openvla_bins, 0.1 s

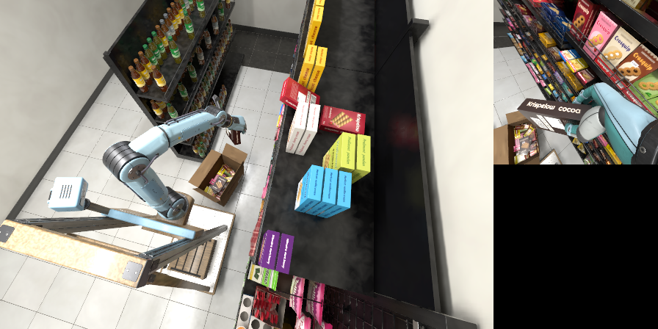R -61 -197 1080, -16 22 96, 95 -22 21, 30, tips 15 21 124, 21 66 125, 5 66 125, -13 68 121, -28 79 109. Camera 2352, -1 -40 -92

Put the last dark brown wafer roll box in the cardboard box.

120 132 145 122 123 122 41 129 127 128 128 128 128 127 128 128 128 128 128 128 128 128
